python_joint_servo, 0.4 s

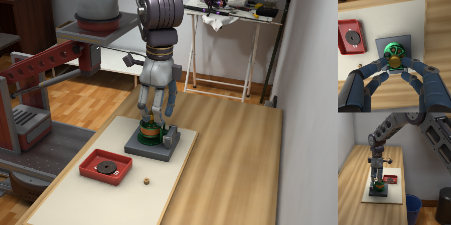R joints 49 50 81 0 49 -136, 698 -496 108, 0 0 -100, 5 100 0, 28, tips 19 -22 146, 18 22 146, -18 22 147, -18 -22 147. Torso joints 450. Base. Camera 964 -1209 561, -27 82 -51, 94 34 4
arm.servo_j([0.851, 0.864, 1.417, 0.000, 0.861, -2.370])
arm.gripper.move(0.028)
arm.move_thumb(0.019, -0.022, 0.146)
arm.move_index(0.018, 0.022, 0.146)
arm.move_middle(-0.018, 0.022, 0.147)
arm.move_ring(-0.018, -0.022, 0.147)
torso.move(0.450)
base.move(0.000, 0.000, 0.000)

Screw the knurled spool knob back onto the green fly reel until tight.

arm.servo_j([0.842, 0.847, 1.453, 0.000, 0.842, -2.906])
arm.move_ring(-0.018, -0.021, 0.146)
